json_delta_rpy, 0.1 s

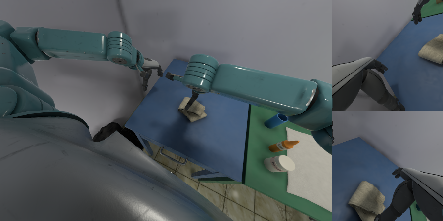R 482 100 238, 0 0 -100, 100 -9 0, 96, tips 16 -36 107, 21 129 107, 4 129 109. L 454 317 233, 0 0 -100, -100 1 0, 96, tips 15 12 123, 21 -105 124, 4 -107 125. Base. Camera 160 39 605, 44 30 -85, 57 -82 0

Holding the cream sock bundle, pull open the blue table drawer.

{"right": {"position": {"x": 2.0, "y": 0.3, "z": -10.0}, "rotation": {"roll": 0.1, "pitch": 0.7, "yaw": -1.0}, "thumb": {"thumb_x": -0.1, "thumb_y": 2.5, "thumb_z": 2.4}, "index": {"index_x": 0.1, "index_y": -2.3, "index_z": 2.9}, "middle": {"middle_x": -0.1, "middle_y": -3.7, "middle_z": 3.3}}, "left": {"thumb": {"thumb_x": -0.1, "thumb_y": -8.1, "thumb_z": 2.0}, "index": {"index_x": 0.5, "index_y": 7.0, "index_z": 1.6}, "middle": {"middle_x": -0.2, "middle_y": 2.8, "middle_z": -0.5}}}
